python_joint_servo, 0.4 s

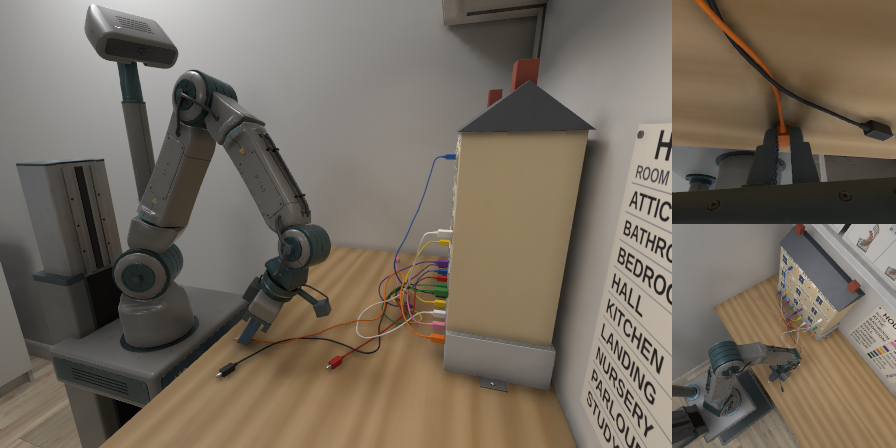R joints -25 21 -36 124 3 71 154, 334 -48 898, -55 -5 -83, 18 -98 -7, 11. Torso joints 435. Base. Camera 680 -521 1268, -31 91 -26, 95 32 -2
arm.servo_j([-0.441, 0.369, -0.622, 2.163, 0.053, 1.243, 2.694])
arm.gripper.move(0.011)
torso.move(0.435)
base.move(0.000, 0.000, 0.000)

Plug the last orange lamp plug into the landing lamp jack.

arm.servo_j([-0.465, 0.324, -0.625, 2.098, 0.021, 1.343, 2.706])
arm.gripper.move(0.000)
